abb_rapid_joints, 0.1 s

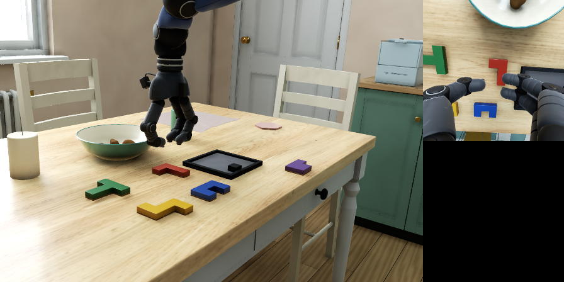R joints 122 0 -129 78 -58 39 -115, 863 103 82, 0 0 -100, 23 -97 0, 29, tips 0 -26 159, 15 25 160, -15 25 160. Torso joints 465. Base. Camera 55 684 371, 72 -64 -27, -65 -75 5
MoveAbsJ [121.7,-0.4,-129.0,77.8,-57.8,38.7,-115.0], vmax, fine, tool0;
g_MoveTo 28.7;
Set_thumb [0.0,-26.4,158.5];
Set_index [15.2,24.7,159.7];
Set_middle [-15.2,24.7,159.7];
Set_torso [465.1];
Set_base [0.0,0.0,0.0];

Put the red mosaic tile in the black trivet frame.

MoveAbsJ [120.6,1.0,-129.9,78.8,-57.0,37.2,-115.5], vmax, fine, tool0;
g_MoveTo 29.1;
Set_thumb [0.0,-26.2,158.5];
Set_index [15.2,24.9,160.0];
Set_middle [-15.2,24.9,160.0];
Set_base [0.0,0.1,0.0];
